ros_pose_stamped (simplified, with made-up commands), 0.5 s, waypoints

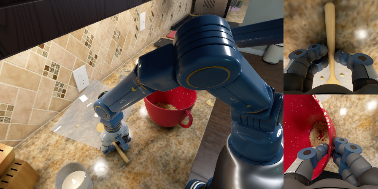R 166 430 1058, -31 41 -86, 92 -9 -38, 1, tips 0 -13 116, 15 11 120, -15 11 120. L -184 561 929, 0 0 -100, -94 34 0, 11, tips 0 18 108, 16 -15 109, -16 -16 109. Camera -435 306 1491, 65 37 -66, 50 -86 1
right_pose: {position: {x: 0.1655, y: 0.4299, z: 1.0583}, orientation: {x: -0.739, y: -0.619, z: -0.010, w: 0.266}}
right_gripper: {position: 0.0013}
right_thumb: {thumb_x: 0.0000, thumb_y: -0.0130, thumb_z: 0.1164}
right_index: {index_x: 0.0152, index_y: 0.0110, index_z: 0.1198}
right_middle: {middle_x: -0.0153, middle_y: 0.0108, middle_z: 0.1204}
left_pose: {position: {x: -0.1845, y: 0.5606, z: 0.9287}, orientation: {x: 0.574, y: -0.819, z: 0.000, w: 0.001}}
left_gripper: {position: 0.0105}
left_thumb: {thumb_x: 0.0000, thumb_y: 0.0178, thumb_z: 0.1081}
left_index: {index_x: 0.0155, index_y: -0.0150, index_z: 0.1095}
left_middle: {middle_x: -0.0155, middle_y: -0.0157, middle_z: 0.1093}

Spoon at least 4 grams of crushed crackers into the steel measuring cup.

right_pose: {position: {x: 0.1662, y: 0.4298, z: 1.0583}, orientation: {x: -0.739, y: -0.619, z: -0.010, w: 0.267}}
right_gripper: {position: 0.0000}
right_thumb: {thumb_x: 0.0000, thumb_y: -0.0072, thumb_z: 0.1129}
right_index: {index_x: 0.0145, index_y: 0.0077, index_z: 0.1189}
right_middle: {middle_x: -0.0150, middle_y: 0.0085, middle_z: 0.1192}
left_pose: {position: {x: -0.1843, y: 0.5606, z: 0.9289}, orientation: {x: 0.574, y: -0.819, z: 0.000, w: 0.001}}
left_gripper: {position: 0.0020}
left_thumb: {thumb_x: 0.0000, thumb_y: 0.0132, thumb_z: 0.1061}
left_index: {index_x: 0.0156, index_y: -0.0097, index_z: 0.1076}
left_middle: {middle_x: -0.0155, middle_y: -0.0111, middle_z: 0.1077}
